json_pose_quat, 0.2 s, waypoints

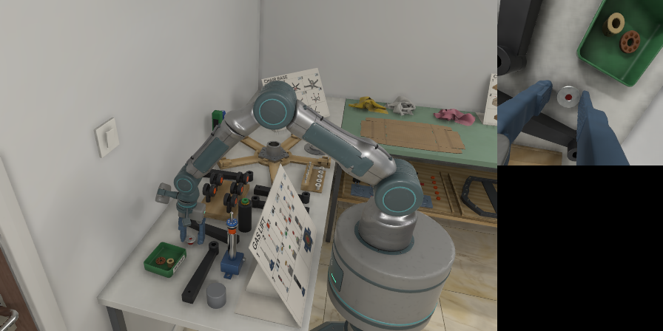R 662 -125 25, 12 -2 -99, 98 -16 12, 47. Base. Camera 446 853 908, 0 -86 -52, -100 -1 1
{"arm": {"position": [0.662, -0.125, 0.025], "rotation": [0.047, 0.759, 0.648, 0.039], "gripper": 0.047}, "base": [0.000, 0.000, 0.000]}

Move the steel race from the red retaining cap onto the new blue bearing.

{"arm": {"gripper": 0.029}}
